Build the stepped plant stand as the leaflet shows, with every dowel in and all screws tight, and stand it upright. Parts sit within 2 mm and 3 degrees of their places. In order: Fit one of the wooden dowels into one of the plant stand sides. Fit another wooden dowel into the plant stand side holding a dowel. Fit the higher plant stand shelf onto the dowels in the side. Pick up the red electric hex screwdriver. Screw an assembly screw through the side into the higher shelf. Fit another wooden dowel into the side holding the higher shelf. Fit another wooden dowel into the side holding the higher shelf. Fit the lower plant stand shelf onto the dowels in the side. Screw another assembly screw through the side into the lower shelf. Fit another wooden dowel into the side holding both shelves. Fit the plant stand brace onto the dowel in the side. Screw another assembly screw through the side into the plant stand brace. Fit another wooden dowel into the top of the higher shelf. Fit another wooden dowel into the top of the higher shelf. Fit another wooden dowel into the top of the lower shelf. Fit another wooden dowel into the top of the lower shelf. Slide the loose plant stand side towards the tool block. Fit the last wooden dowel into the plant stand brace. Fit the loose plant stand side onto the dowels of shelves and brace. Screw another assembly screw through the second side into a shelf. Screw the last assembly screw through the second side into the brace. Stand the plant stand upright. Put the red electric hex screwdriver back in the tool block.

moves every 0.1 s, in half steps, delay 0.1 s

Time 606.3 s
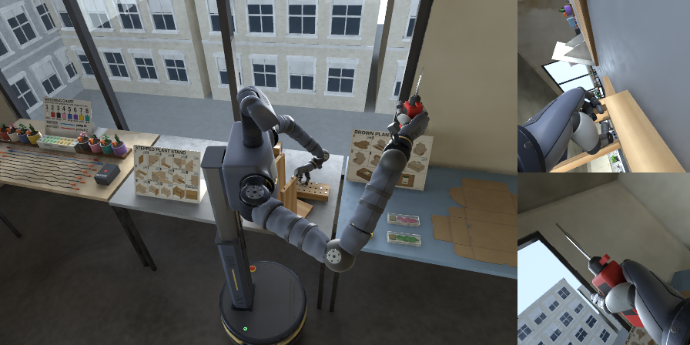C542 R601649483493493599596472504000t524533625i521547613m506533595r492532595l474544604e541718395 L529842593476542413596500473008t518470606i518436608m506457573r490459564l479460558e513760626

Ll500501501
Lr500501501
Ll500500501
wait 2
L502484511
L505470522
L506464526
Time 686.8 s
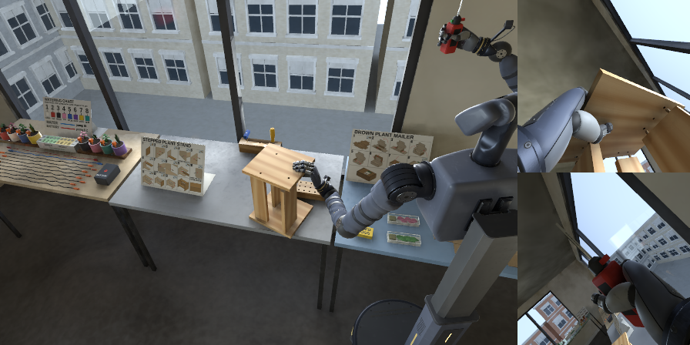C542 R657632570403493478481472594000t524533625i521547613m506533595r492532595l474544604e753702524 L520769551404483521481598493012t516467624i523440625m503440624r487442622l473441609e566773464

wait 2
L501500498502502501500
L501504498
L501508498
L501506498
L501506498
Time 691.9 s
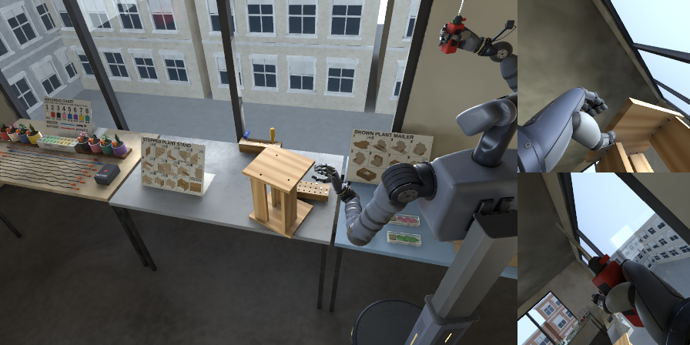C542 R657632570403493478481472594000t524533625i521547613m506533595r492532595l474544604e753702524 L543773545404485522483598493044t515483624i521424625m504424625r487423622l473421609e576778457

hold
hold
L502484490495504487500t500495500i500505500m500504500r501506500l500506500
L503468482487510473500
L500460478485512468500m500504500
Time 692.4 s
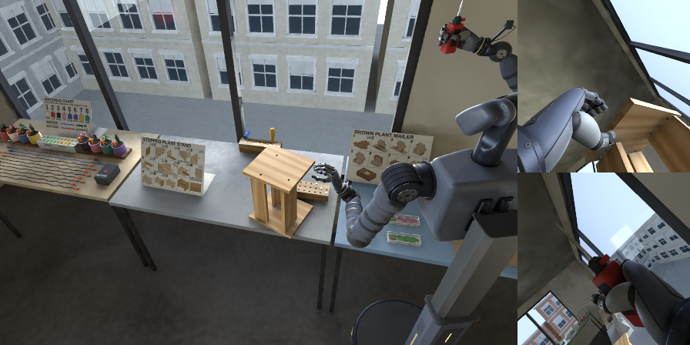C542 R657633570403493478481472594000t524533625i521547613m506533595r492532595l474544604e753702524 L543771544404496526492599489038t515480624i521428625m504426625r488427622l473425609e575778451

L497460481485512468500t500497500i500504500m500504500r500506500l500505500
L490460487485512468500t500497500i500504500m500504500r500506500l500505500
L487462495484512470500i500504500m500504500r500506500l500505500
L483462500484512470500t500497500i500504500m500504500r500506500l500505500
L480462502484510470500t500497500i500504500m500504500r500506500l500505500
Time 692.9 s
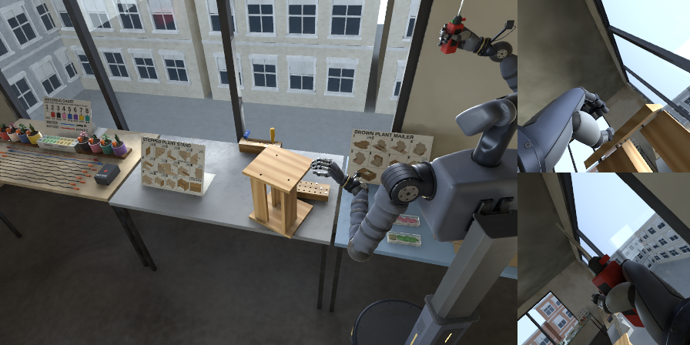C542 R657632570403493478481472594000t524533625i521547613m506533595r492532595l474544604e753702524 L541762542411529534520594474029t515476624i521433625m504432625r488435622l473432609e573778439

L475464507484510470500t500497500i500504500m500504500r500506500l500505500
L474466511483510467500t500497500i500504500m500504500r500506500l500505500
L470468516483510467500t500497500i500504500m500504500r500506500l500505500
L468470521482508469500t500496500i500504500m500504500r500506500l500505500
L464474524482508469500i501505500m500504500r500506500l500505500
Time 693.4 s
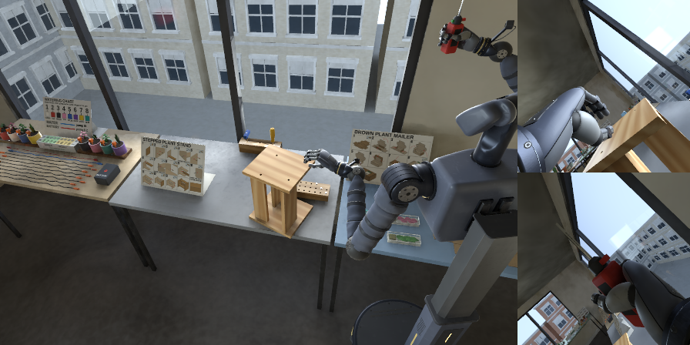C542 R657632570403493478481472594000t524533625i521547613m506533595r492532595l474544604e753702524 L534754546427558534543579457018t515472624i520439625m504438625r488444622l473440609e571777444

L463478528482508469500t500496500i501505500m500504500l500505500
L461482532481508468500t500496500i500505500m500504500l500505500
L460486535481508468500t500496500i500505500m500505500l500504500
L457490541481508468500t500496500i500505500m500505500
L456494545481508468500t500496500i500505500m500505500e462464573
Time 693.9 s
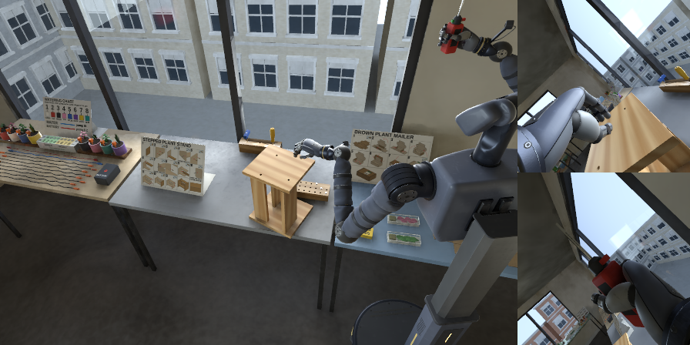C542 R657632570403493478481472594000t524533625i521547613m506533595r492532595l474544604e753702524 L524751555450582526559555441006t515466624i521446626m504445625r488448622l473447609e562772462

L454500548482506469500t500496500m500505500e464460572
L454506550482504469500t500496500
L454512555481504466500t500496500
L453516557481504466500t500496500
L452524560482504469500t500496500
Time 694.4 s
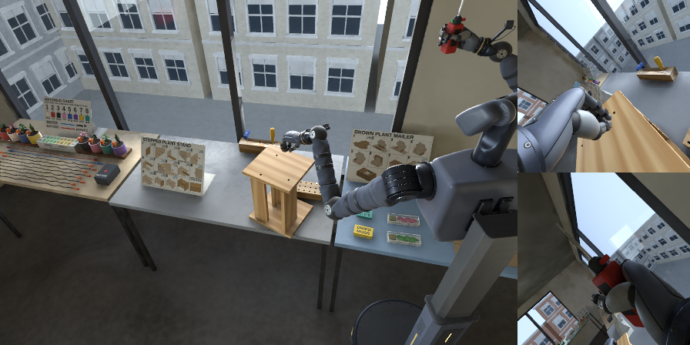C542 R657632570403493478481472594000t524533625i521547613m506533595r492532595l474544604e753702524 L514753567475596513568527432000t515461624i521449626m504450625r488449622l473447609e556762478

L453532563484504470500t500499500
L460532557485502472500t501486494i499509496m500504498
L469528544489500480500t504468483i498519491m501509495
L484516524493500491500t506461477i498522488m501511494
L495506507499500497500t505471485i498518491m501507496
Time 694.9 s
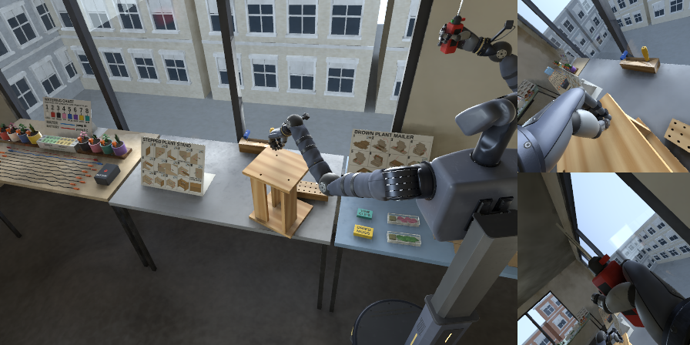C542 R657632570403493478481472594000t524533625i521547613m506533595r492532595l474544604e753702524 L504761581500600499570499428000t514455622i521450625m505451624r488449622l473447609e552745497

Lt503481491i499513494m499505498
Lt502491495i500509497m499502499
Lt501499499i499503499m499500500
Lt500504500i498500500m500499500
Lt500503500
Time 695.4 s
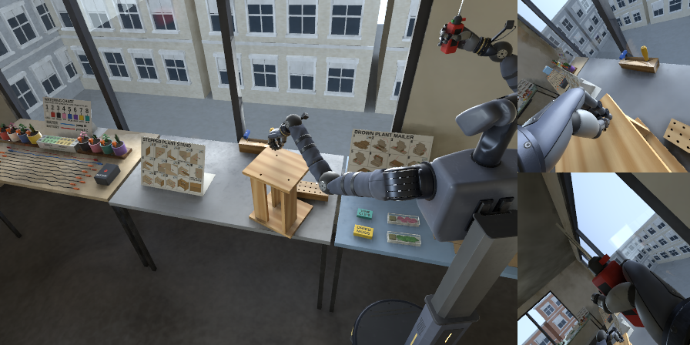C542 R657632570403493478481472594000t524533625i521547613m506533595r492532595l474544604e753702524 L504761581500600500570500428000t514457622i522449626m504451625r488449622l473447609e552745497

hold
L499510497
L499530497
L500540500
L500536500i500502499
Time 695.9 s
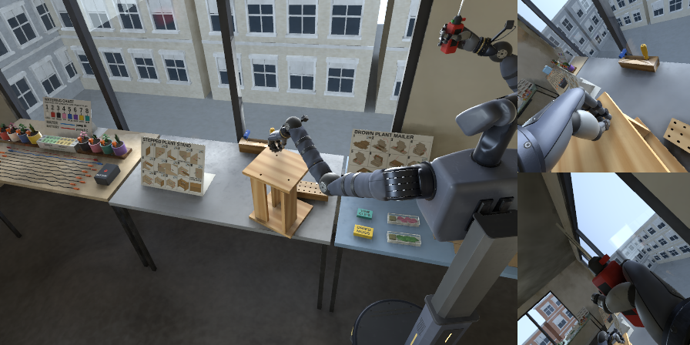C542 R657632570403493478481472594000t524533625i521547613m506533595r492532595l474544604e753702524 L504766581500600500570500428000t514459622i522449626m504450625r488449622l473447609e552747496

L500522500
L502520496
Lm500501500
L501518498t501499500i500501500
hold
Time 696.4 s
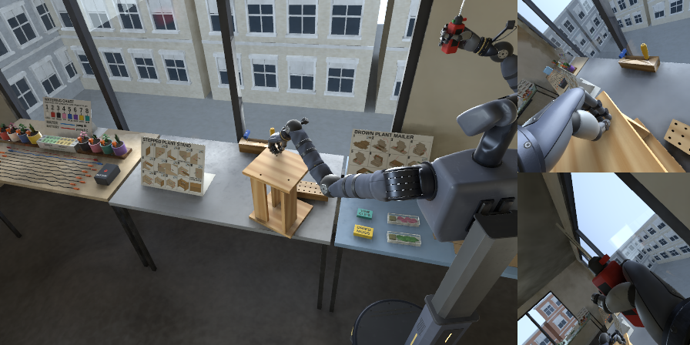C542 R658632570403493478481472594000t524533625i521547613m506533595r492532595l474544604e753702524 L504767581499600502570502428000t514459622i522450625m504450625r488449622l473447609e553748495

L501522498t501498500
L501526498
L501532498
L501538498t503478491i498511495m501505498
L501542498t507461476i497522488m501510494
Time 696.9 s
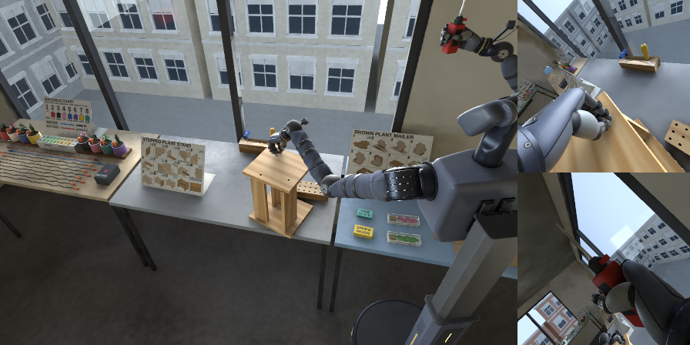C542 R658632569403492478481472594000t524533625i521547613m506533595r492532595l474544604e753702524 L503767581499600502570503428000t514458623i522451625m504451624r488449622l473447609e553748495

L501548498t510453464i496528482m502514491
L502552496t510456465
L502554496t510458467i497528482
L502556494t510460468m502513492
L505558493m502513493
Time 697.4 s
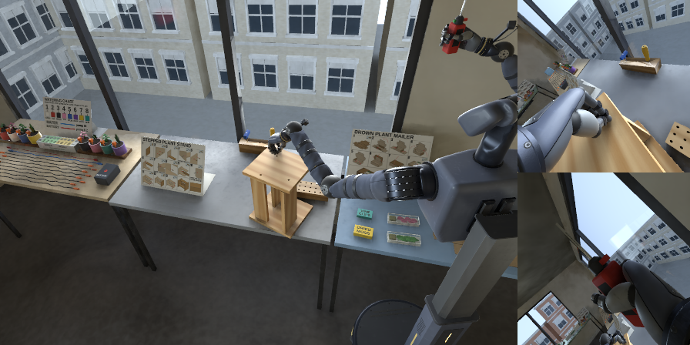C542 R658632569403492478481472594000t524533625i521547613m506533595r492532595l474544604e753702524 L503768582498600504570504429000t513451620i521453624m503452623r488449622l473447609e553748495

L505560493i497526483
Lt509463471i497525485m502512494
Lt507468477i498521489m501510495
Lt505475483i499516492m500508497
Lt504482488i499513494m500506498
L500546494t502489492i501508497m499504499
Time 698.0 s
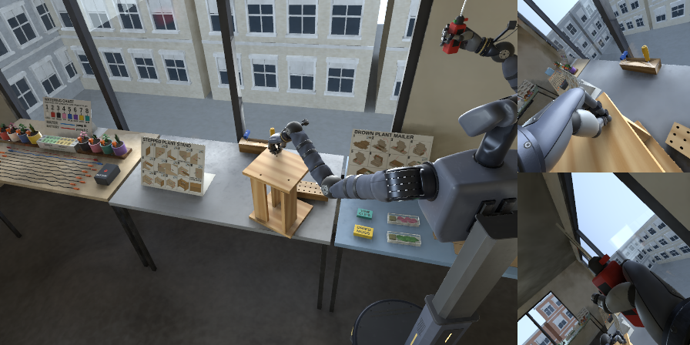C542 R659632569403492478481471594000t524533625i521547613m506533595r492532595l474544604e753702524 L504768582498600504570505429000t512451620i520452625m503451624r488449622l473447609e553749495

L497522492t503496496i504503499m501501501
L490500487t502504500i506498501m500498502
L482484482t499507501i502496501
L464476461m499497502
L450480438
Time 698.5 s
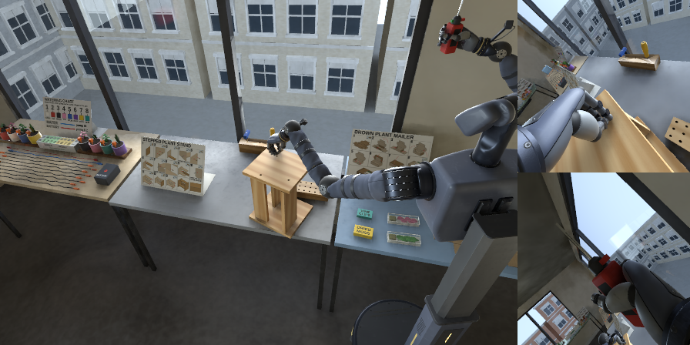C542 R656633571403493478481472594000t524533625i521547613m506533595r492532595l474544604e753702524 L501766579500600500570500428000t513457620i524449626m502450625r488449622l473447609e550748493

L437490422t502482493i498511497m501505498
L429496419t507463478i496522489m501510494
L426500422t501510503i498498501m500498501
L426504427t499514506
L436506435i503493503
